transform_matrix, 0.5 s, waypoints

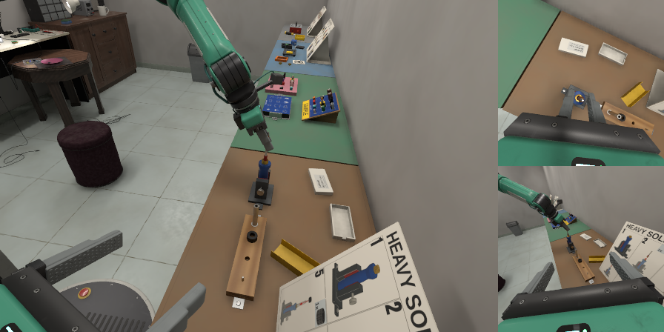R 484 -97 316, 40 87 -30, 91 -41 5, 110. L 587 366 193, 48 11 -87, 22 -98 0, 26. Camera 591 -228 564, -7 79 -61, 99 13 5
right matrix: 0.083 0.912 0.401 0.484 0.292 -0.407 0.865 -0.097 0.953 0.045 -0.301 0.316; gripper: 0.110
left matrix: 0.852 0.219 0.476 0.587 0.192 -0.976 0.106 0.366 0.487 0.001 -0.873 0.193; gripper: 0.026

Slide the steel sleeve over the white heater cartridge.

right matrix: 0.083 0.912 0.401 0.484 0.291 -0.407 0.866 -0.097 0.953 0.045 -0.300 0.316
left matrix: 0.853 0.205 0.480 0.572 0.178 -0.979 0.103 0.362 0.491 -0.002 -0.871 0.196; gripper: 0.034
